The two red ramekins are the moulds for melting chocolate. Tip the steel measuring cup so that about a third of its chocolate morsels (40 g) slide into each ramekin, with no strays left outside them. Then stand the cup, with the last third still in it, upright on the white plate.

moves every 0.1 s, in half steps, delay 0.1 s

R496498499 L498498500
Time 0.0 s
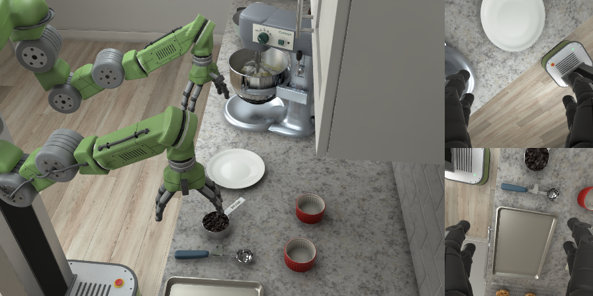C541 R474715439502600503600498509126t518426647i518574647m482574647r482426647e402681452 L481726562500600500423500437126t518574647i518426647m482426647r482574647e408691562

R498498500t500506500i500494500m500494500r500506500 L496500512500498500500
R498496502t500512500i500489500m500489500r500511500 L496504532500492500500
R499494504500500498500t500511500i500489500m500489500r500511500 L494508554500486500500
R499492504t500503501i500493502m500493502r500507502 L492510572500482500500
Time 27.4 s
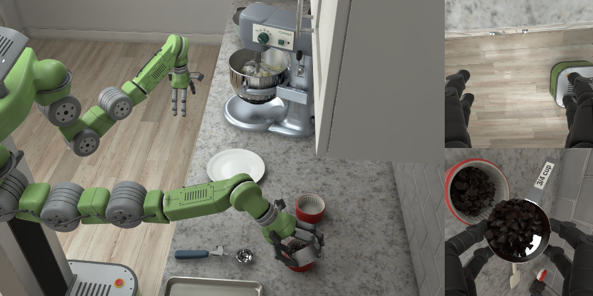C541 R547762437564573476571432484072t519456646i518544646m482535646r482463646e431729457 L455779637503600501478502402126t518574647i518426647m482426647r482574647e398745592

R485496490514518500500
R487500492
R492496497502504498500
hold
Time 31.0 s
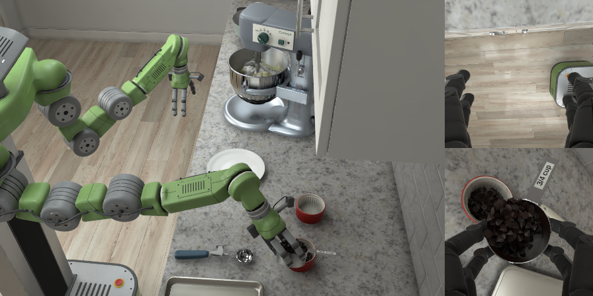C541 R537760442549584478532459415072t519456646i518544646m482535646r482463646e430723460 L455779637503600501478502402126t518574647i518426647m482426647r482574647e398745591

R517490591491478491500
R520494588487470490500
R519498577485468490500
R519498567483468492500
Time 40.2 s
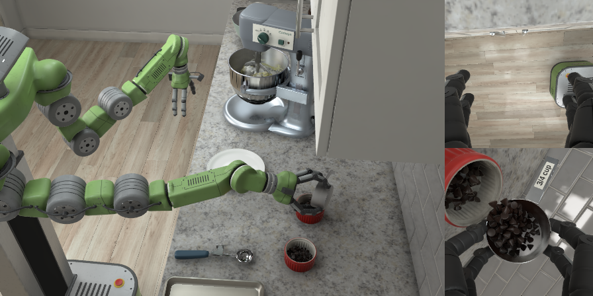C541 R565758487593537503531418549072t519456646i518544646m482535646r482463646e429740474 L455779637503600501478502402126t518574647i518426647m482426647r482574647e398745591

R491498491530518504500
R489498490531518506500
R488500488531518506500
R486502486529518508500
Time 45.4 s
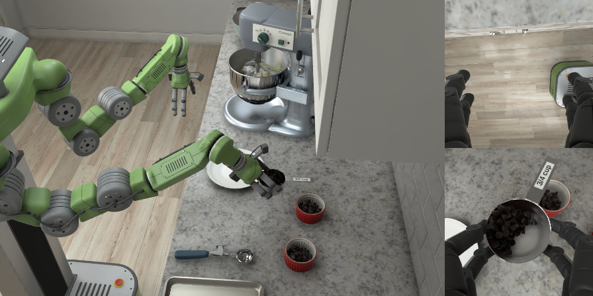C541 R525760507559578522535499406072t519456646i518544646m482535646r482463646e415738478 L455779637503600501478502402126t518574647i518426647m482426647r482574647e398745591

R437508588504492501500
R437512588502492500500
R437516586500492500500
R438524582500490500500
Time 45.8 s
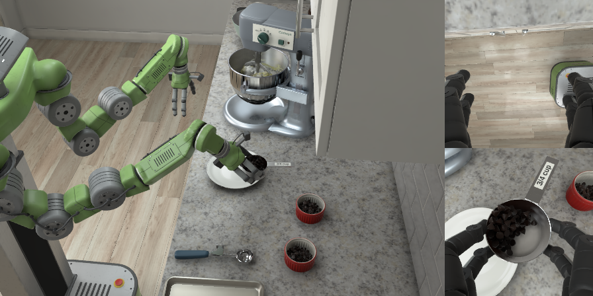C541 R513762525558577526540502408072t519456646i518544646m482535646r482463646e407744485 L455779637503600501478502402126t518574647i518426647m482426647r482574647e398745591

R447528571498492500500
R457530559498494502500
R468528542498494502500
R478524525
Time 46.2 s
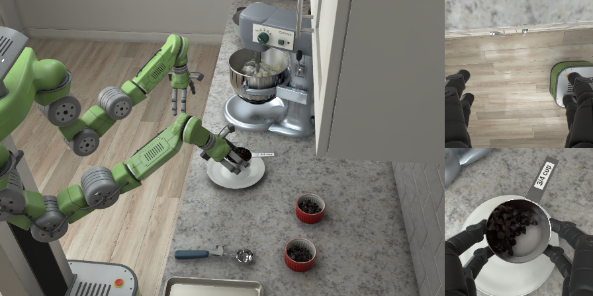C541 R503768539556578528544500410072t519456646i518544646m482535646r482463646e402748490 L455779637503600501478502402126t518574647i518426647m482426647r482574647e398745591

R486514510
R493504503
hold
hold
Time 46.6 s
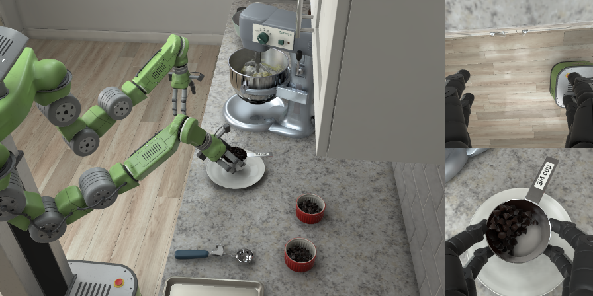C541 R501771542556578529545500411072t519456646i518544646m482535646r482463646e401749491 L455779637503600501478502402126t518574647i518426647m482426647r482574647e398745591

hold
hold
R498498498
R500498498
hold
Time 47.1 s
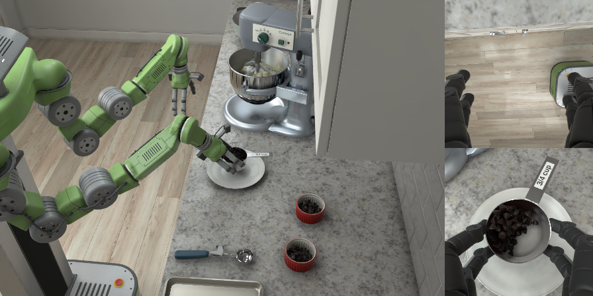C541 R501772542556578529546500411072t519456646i518544646m482535646r482463646e402749491 L455779637503600501478502402126t518574647i518426647m482426647r482574647e398745591

hold
R496496497
hold
R499504496
R501520494
R501530494
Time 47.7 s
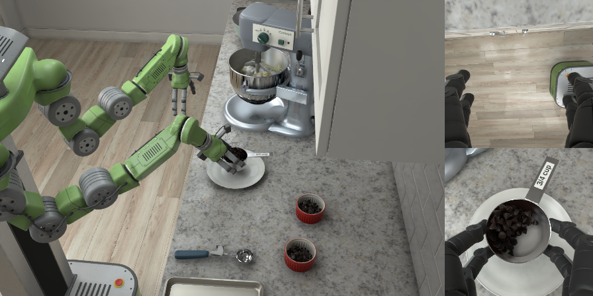C541 R501772541556578529545500411072t519456646i518544646m482535646r482463646e401750490 L455779637503600501478502402126t518574647i518426647m482426647r482574647e398745591

R501528496
R498520498500500498500
R496512497
R496506499
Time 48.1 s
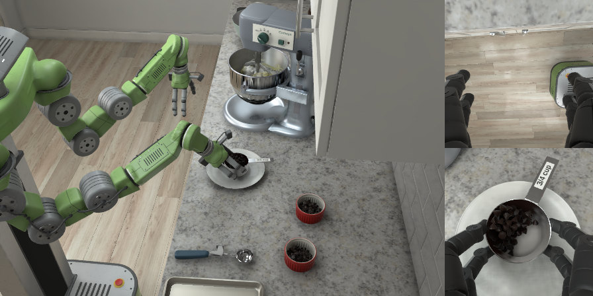C541 R502778541556578528545500411072t519456646i518544646m482535646r482463646e401753490 L455779637503600501478502402126t518574647i518426647m482426647r482574647e398745591

hold
hold
hold
hold
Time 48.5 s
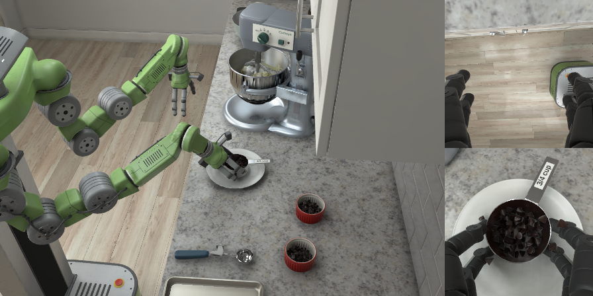C541 R502779541556578529545500411072t519456646i518544646m482535646r482463646e401753490 L455779637503600501478502402126t518574647i518426647m482426647r482574647e398745591

hold
hold
Rt500534493i500452486m500456483r500545483
Rt500511501i500479499m500484499r500517499
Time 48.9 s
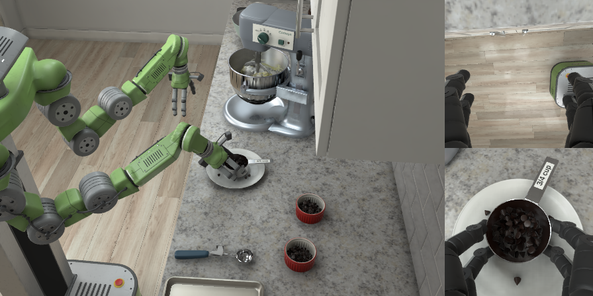C541 R502779541556578529545500411072t519456646i518544646m482535646r482463646e401753490 L455779637503600501478502402126t518574647i518426647m482426647r482574647e398745591

Rt500488502i500510502m500518502r500483502
Rt499482500i500520500m500528500r500473500
Rt499479498i500523498m500532498r500470498
Rt500489498i500514498m500526495r500476495
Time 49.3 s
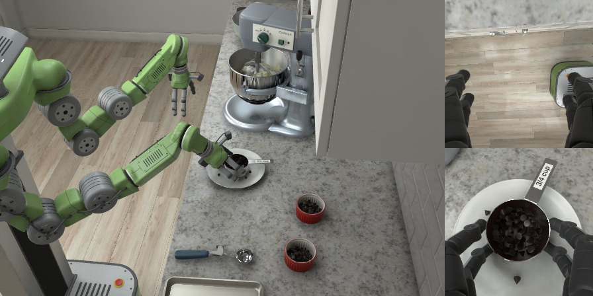C541 R502778541556578529545500411100t518441648i518557648m482554648r482445648e401753490 L455779637503600501478502402126t518574647i518426647m482426647r482574647e398745591

Rt500497500i500504499r500485496
Rt500501500i500499500r500492497
Rr500492498
Rt500501500m500511497
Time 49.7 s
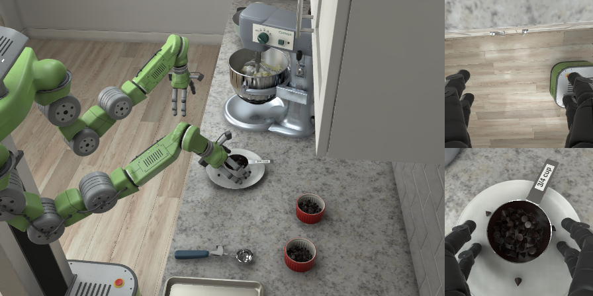C541 R502778541556578529546500411114t518435647i518565646m482564647r482436647e401753490 L455779637503600501478502402126t518574647i518426647m482426647r482574647e398745591

hold
hold
hold
Rm500509497
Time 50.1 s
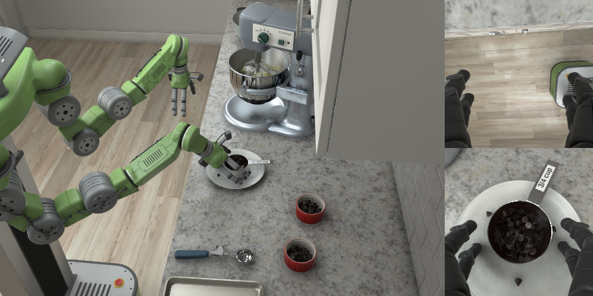C541 R502778541556578529546500411113t518436647i518565646m482565647r482436647e401753490 L455779637503600501478502402126t518574647i518426647m482426647r482574647e398745591

hold
hold
R498494498m500508497
R496482497
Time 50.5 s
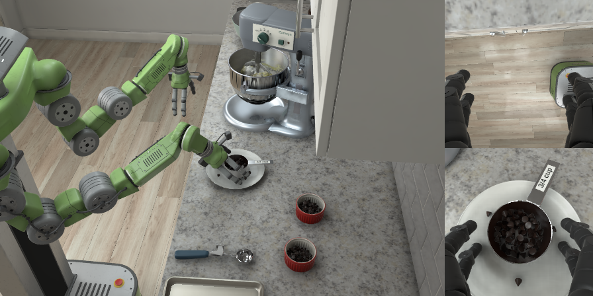C541 R502778541556578529545500411113t518436647i518565646m482565646r482436647e401753490 L455779637503600501478502402126t518574647i518426647m482426647r482574647e398745591

R493460495
R487440492m500496501r500502500
R476424486m500493502r500506501
R462416481m500493502
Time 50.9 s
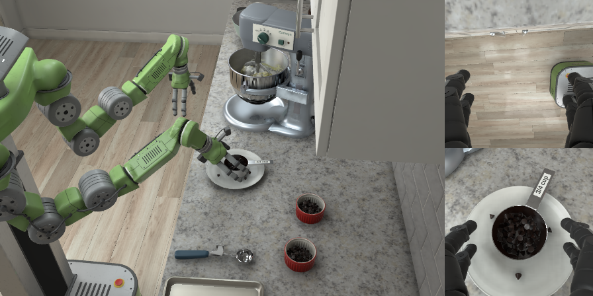C541 R501770540556578529545500411113t518436647i518565646m482570645r482431645e400749489 L455779637503600501478502402126t518574647i518426647m482426647r482574647e398745591

R455418477
R453432477m500498501r500502501
R459450478
R466464483
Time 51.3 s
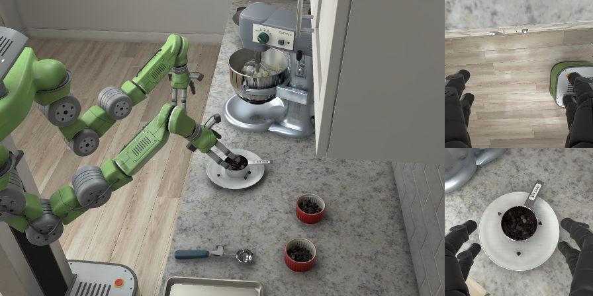C541 R492755536557577529545500411113t518436647i518565646m482565646r482435646e396744487 L455779637503600501478502402126t518574647i518426647m482426647r482574647e398745591

R477478489
hold
hold
hold
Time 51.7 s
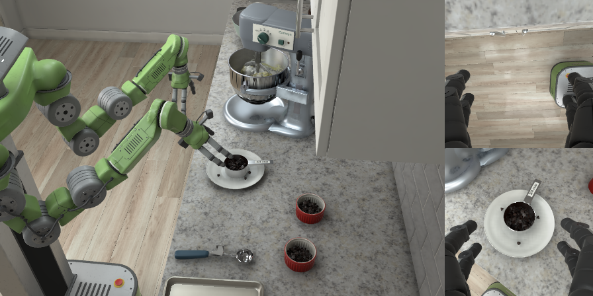C541 R489751534556578529545500411113t518436647i518565646m482564647r482436647e395744487 L455779637503600501478502402126t518574647i518426647m482426647r482574647e398745591

hold
hold
hold
hold
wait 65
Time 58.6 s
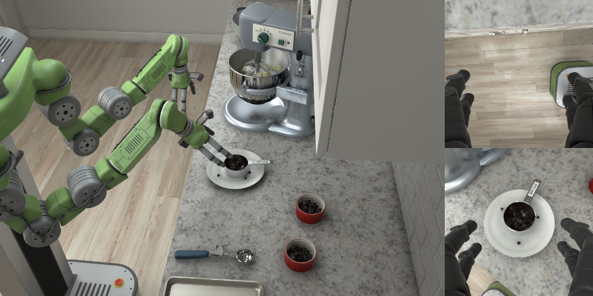C541 R489751534556578529545500411113t518436647i518565646m482564647r482436647e395744487 L455779637503600501478502402126t518574647i518426647m482426647r482574647e398745591

hold
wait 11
R512512504i500498500m500499500r500501500
R527528512t500506500i500494500m500495500r500506500
R540546518t500510500r500510500
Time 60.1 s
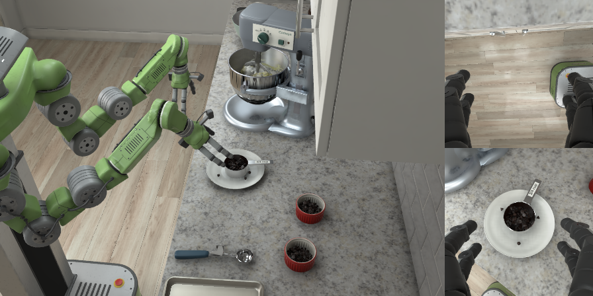C541 R490753535556578529545500411111t518436647i518563646m482564647r482437647e397744488 L455778637503600501478502402126t518574647i518426647m482426647r482574647e398745591

R544560520t500504500i500494500m500495500r500505500
R542576518i500494500m500495500r500504500
R534584515t500499500m500495500
R521572509t500502500m500496500
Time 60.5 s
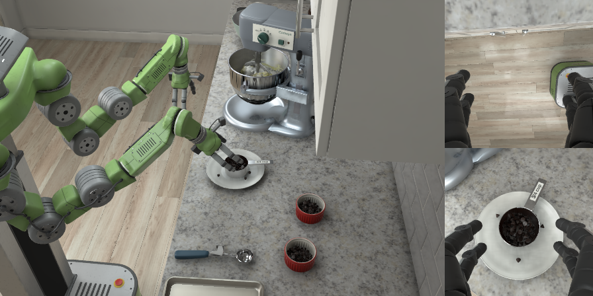C541 R499766539556578528545500411098t518442647i518556646m482557646r482444647e401748490 L455779637503600501478502402126t518574647i518426647m482426647r482574647e398745591

R510554503t500504500
R502534500i500494501m500494501r500506501
R498520500t500509500i500484500m500483500r500517500
R496508497t500501500i500498500m500498500r500502500
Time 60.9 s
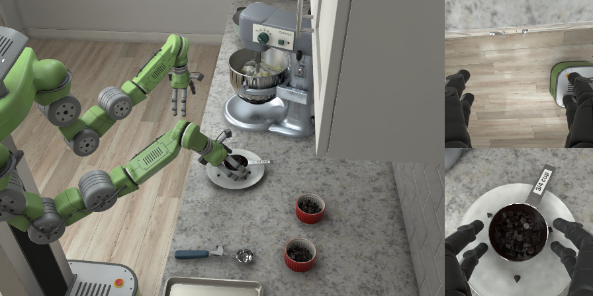C541 R502777540556578528545500411089t518446647i518551647m482552647r482448647e401752489 L455779637503600501478502402126t518574647i518426647m482426647r482574647e398745591

Rt500498500i500506500m500506500r500494500
Ri500510500
R498498500i500505500
hold
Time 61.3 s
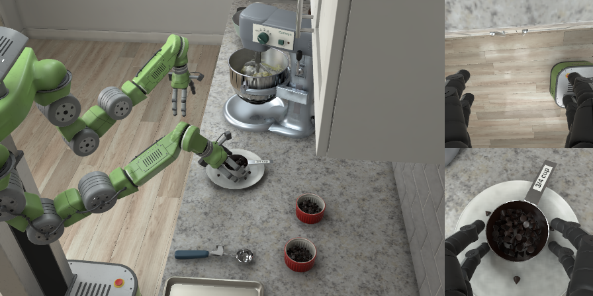C541 R502778540556578529545500411092t518446647i518554647m482553647r482447647e400752489 L455779637503600501478502402126t518574647i518426647m482426647r482574647e398745591

hold
hold
hold
R498500500t500505500i500499500m500499500
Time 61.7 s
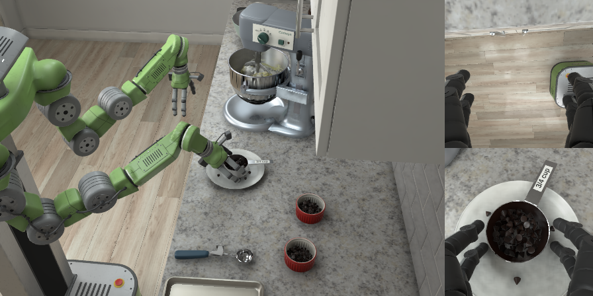C541 R502778541556578529545500411092t518446647i518554647m482554647r482446647e401752489 L455779637503600501478502402126t518574647i518426647m482426647r482574647e398745591

Rt500508500i500496500m500496500r500503500
Rt500506500
Rt500502500i500496500m500496500
Ri500496500m500496500r500503500
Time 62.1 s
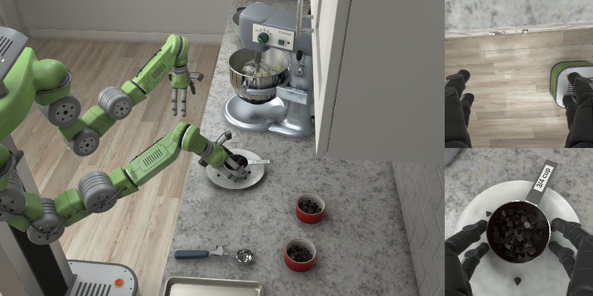C541 R502778541556578529545500411083t518452647i518551647m482551647r482448647e401752490 L455779637503600501478502402126t518574647i518426647m482426647r482574647e398745591

Ri500496500m500496500
Rt500501500i500496500m500496500r500503500
Rt500502500i500495500m500496500r500503500
Rt500503500m500496500r500503500
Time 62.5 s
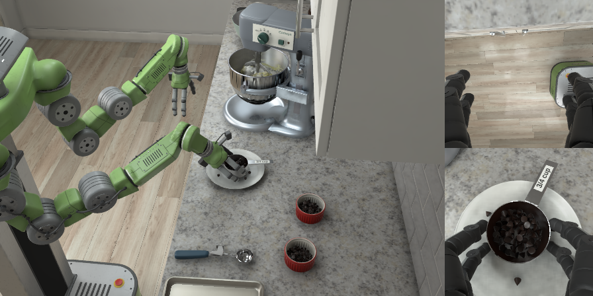C541 R502778541556578529545500411079t518452647i518547647m482546647r482451647e401752490 L455779637503600501478502402126t518574647i518426647m482426647r482574647e398745591

Rt500498500i500501500m500496500r500504500
Ri500501500m500495500
Rm500495500r500504500
Rm500495500r500504500
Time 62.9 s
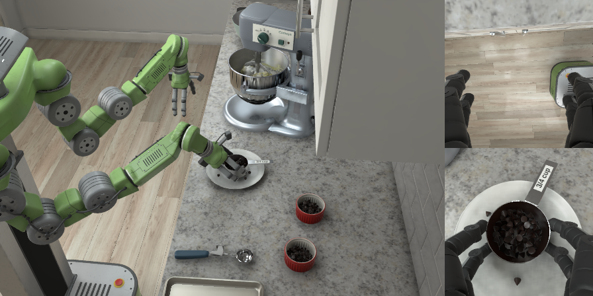C541 R502778541556578529545500411080t518451647i518547647m482541647r482455647e401752490 L455779637503600501478502402126t518574647i518426647m482426647r482574647e398745591

Rm500495500r500504500
Rm500495500r500504500
Rm500500499r500504500
Rr500505500
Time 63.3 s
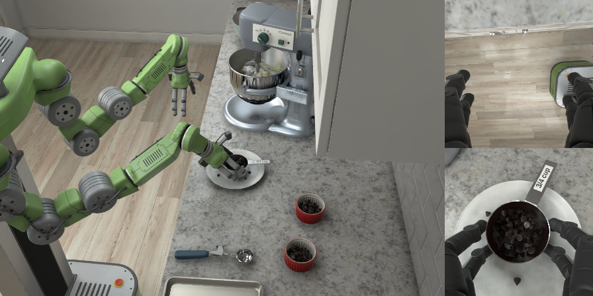C541 R502778541556578528545500411080t518451647i518547647m482538647r482459647e401752490 L455779637503600501478502402126t518574647i518426647m482426647r482574647e398745591

Rt500505500i500495500m500494499r500505499
R498494500t500510499i500488499m500487498r500511498
R498488498t500513499i500483498m500482497r500516497
R497476493t500512499i500482498m500481497r500517497
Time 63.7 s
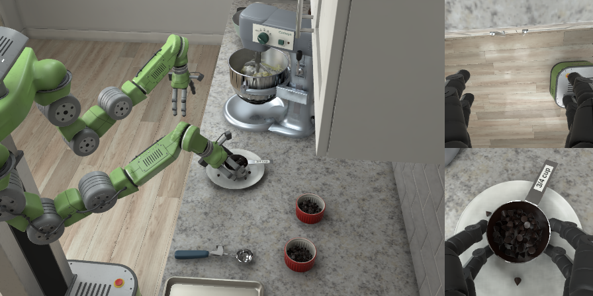C541 R502778541556578528545500411075t518454647i518545647m482537646r482461647e401752490 L455779637503600501478502402126t518574647i518426647m482426647r482574647e398745591

R498462488t500512499
R498454473500502500500
R498450455500504500500t500513499
R501454434500506500500r500517497
